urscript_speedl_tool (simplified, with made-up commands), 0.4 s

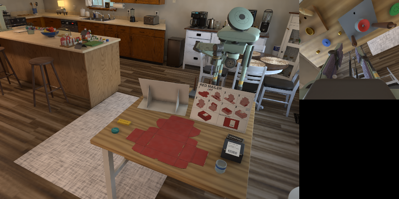R 605 691 1791, 0 100 0, -54 0 84, 37. Base. Camera 927, 1 48 88, 100 -2 0

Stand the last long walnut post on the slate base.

speedl(in_tool([0.015, -0.227, -0.038, 0.00, 0.00, 0.00]), a=5)
rq_move(161)
set_base([0.000, 0.000, 0.000])
